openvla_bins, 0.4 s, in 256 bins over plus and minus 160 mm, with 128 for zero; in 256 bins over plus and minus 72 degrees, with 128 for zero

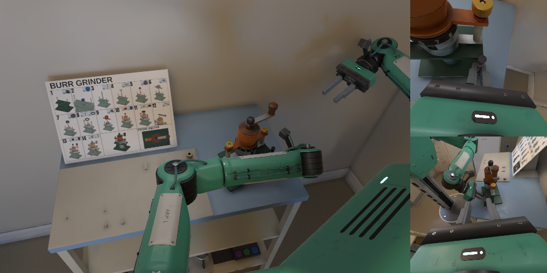R 400 -132 901, -77 64 1, -51 -62 59, 36. L 233 75 995, -27 2 96, 93 -24 27, 9. Base. Camera 841, 3 -70 -71

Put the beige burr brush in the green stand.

128 128 128 128 128 128 84 128 133 133 128 128 128 0 128 128 128
